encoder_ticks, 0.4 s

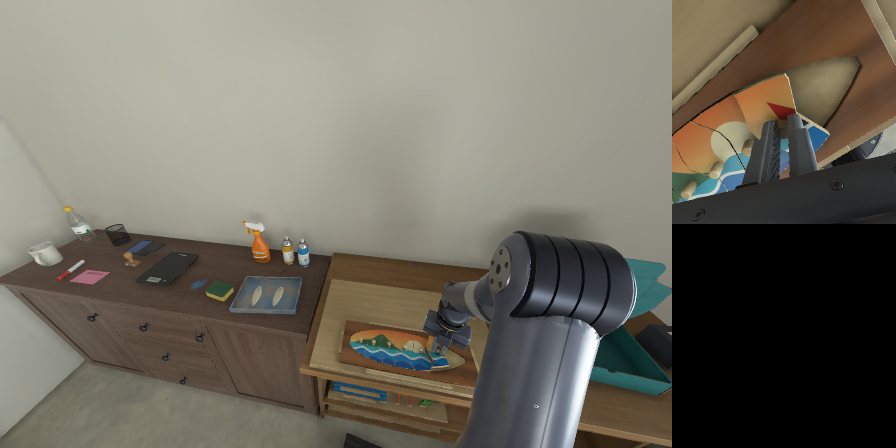R joints 9 37 100 0 44 13, 458 -62 61, 0 0 -100, -36 -93 0, 11. Torso joints 534. Base. Camera 29 170 732, 84 16 -52, 19 -98 0
2148,2464,3183,2047,2546,2191,11,534,0,0,2048

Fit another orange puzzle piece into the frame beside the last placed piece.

2147,2467,3187,2047,2540,2191,0,534,0,0,2048
